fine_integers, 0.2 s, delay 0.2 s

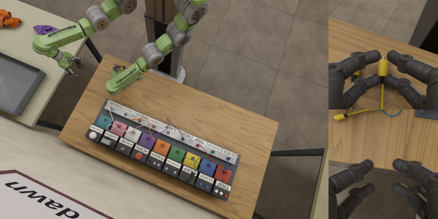R 433 -348 172, -6 34 -94, 98 18 0, 24, tips 18 -20 147, 18 20 147, -18 20 147, -18 -20 147. L 276 -171 34, -72 -30 -63, -38 93 0, 7, tips 18 12 145, 18 -11 144, -18 -11 144, -18 9 144. Base. Camera 704 339 1237, -23 -10 -97, -40 92 0
43269,-34780,17197,-18313,-21873,-3235,2399,1842,-1978,14686,1842,2021,14704,-1842,2006,14670,-1842,-2016,14670,27605,-17057,3419,4348,-22147,2093,708,1843,1186,14466,1842,-1121,14428,-1842,-1102,14410,-1842,950,14401,0,0,0

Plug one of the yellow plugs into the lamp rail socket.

43251,-34772,17211,-18314,-21873,-3227,2382,1842,-2017,14684,1842,2030,14699,-1842,2015,14665,-1842,-2007,14674,27632,-17041,2619,4366,-22178,2112,1711,1843,1650,14644,1842,-1682,14710,-1842,-1629,14680,-1842,1654,14676,-6,2,-1
